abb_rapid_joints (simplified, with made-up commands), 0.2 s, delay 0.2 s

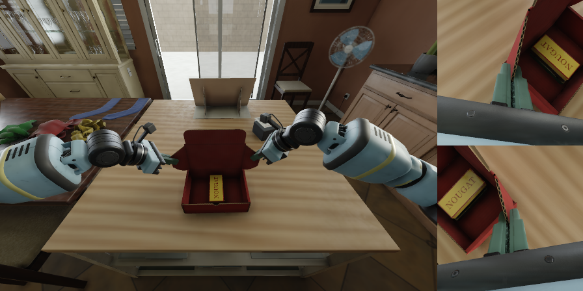R joints 97 43 -67 106 74 -70 1, 568 -130 176, 33 42 -85, 83 -55 5, 2. L joints 102 57 -81 114 74 -45 4, 556 161 168, 45 -54 -71, -80 -59 -5, 2. Torso joints 388. Base. Head 0 42. Camera 205 0 558, 74 0 -67, 0 -100 0
T_ROB_R: MoveAbsJ [97.2,42.9,-66.8,105.8,73.6,-70.2,1.1], v10, fine, tool0;
T_ROB_R: g_MoveTo 2.0;
T_ROB_L: MoveAbsJ [102.2,56.6,-81.3,113.7,73.8,-44.7,4.4], v10, fine, tool0;
T_ROB_L: g_MoveTo 2.0;
Set_torso [388.0];
Set_base [0.0,0.0,0.0];
Set_head [0.1,42.0];

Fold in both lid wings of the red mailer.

T_ROB_R: MoveAbsJ [96.2,42.1,-68.8,114.0,58.6,-73.5,28.4], v200, fine, tool0;
T_ROB_R: g_MoveTo 0.4;
T_ROB_L: MoveAbsJ [97.4,54.6,-79.5,123.4,45.9,-54.3,39.8], v200, fine, tool0;
T_ROB_L: g_MoveTo 0.0;
Set_torso [389.3];
Set_head [0.0,42.0];
